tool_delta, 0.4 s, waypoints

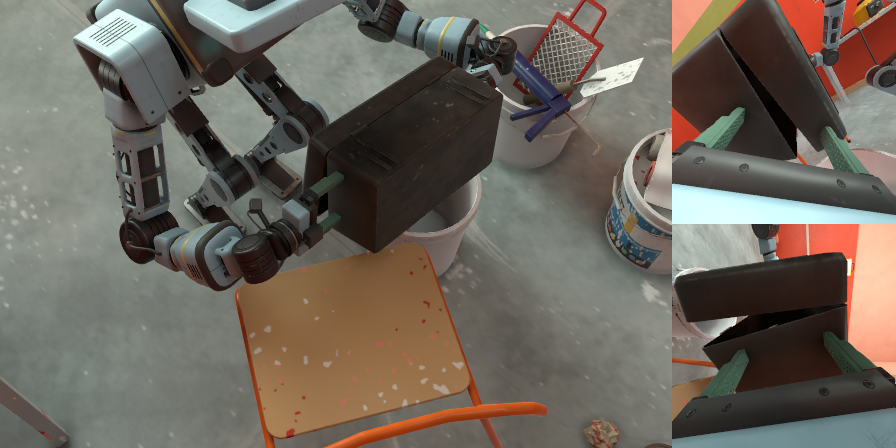R -15 1280 781, 68 18 71, 5 -98 20, 105. L 250 1391 1094, -62 -9 -78, -57 73 37, 105. Camera 1975, -1 87 49, 100 1 0

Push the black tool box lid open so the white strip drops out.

R510486520498491467499 L501529515509499529499
